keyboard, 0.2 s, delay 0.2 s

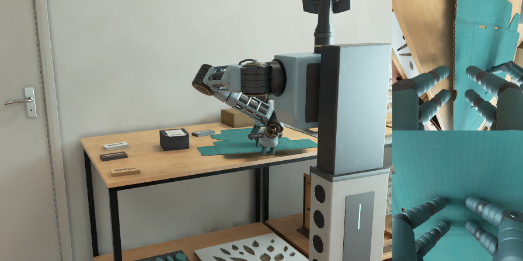R 297 528 1966, 0 100 6, -98 1 -18, 23, tips 18 -22 129, 19 18 129, -19 18 130, -19 -18 130. L 266 503 1768, -13 68 72, -13 -73 67, 20, tips 19 18 131, 19 -18 131, -19 -18 131, -19 18 131. Base. Camera 545, -1 23 97, 100 3 0

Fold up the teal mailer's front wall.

R> x2 L> a7 r11 w17
